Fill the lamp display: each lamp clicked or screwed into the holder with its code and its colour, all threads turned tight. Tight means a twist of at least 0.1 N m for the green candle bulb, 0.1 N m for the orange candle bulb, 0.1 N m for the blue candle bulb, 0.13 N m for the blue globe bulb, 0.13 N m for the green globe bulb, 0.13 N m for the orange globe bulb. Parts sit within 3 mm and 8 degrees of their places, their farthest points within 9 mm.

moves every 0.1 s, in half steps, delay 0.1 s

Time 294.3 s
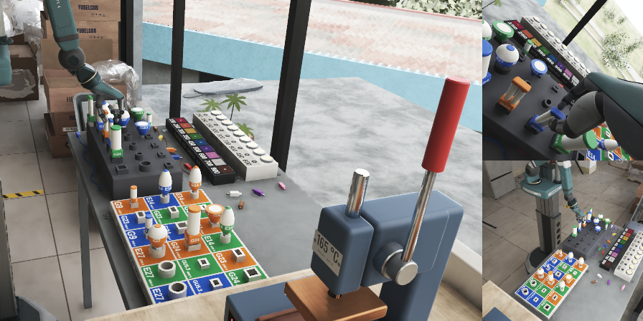C525 R408650623500600500591500541008t516530623i516563624m506544573e362514598

R499514498
R499504498t500499500i500501500
hold
Rm500500501
Rt500505500i500496500
hold
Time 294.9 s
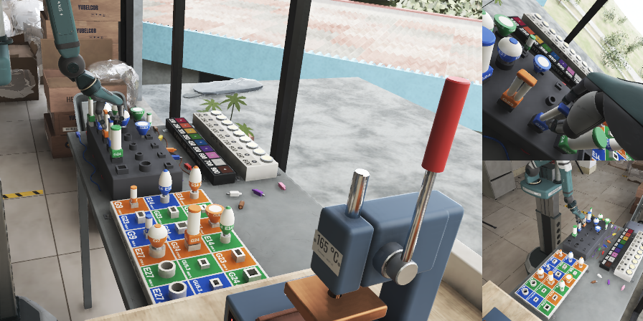C525 R408653623500600500591500541012t515528624i515566625m506544573e363515598

Ri500496500
Rt500504500i500496500
Rt500504500i500496500
Rt500504500i500495500
Rt500504500i501495500
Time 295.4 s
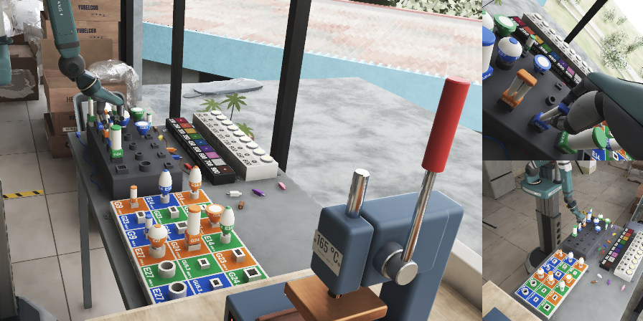C525 R408653623500600500591500541002t515534624i516559625m506544573e363515598

Rt500504500i501495500
Rt500499500i501495500
Rt500503499i500497499
Rt501510497i501492497m500500498
Rt502516494i502487494m500500497
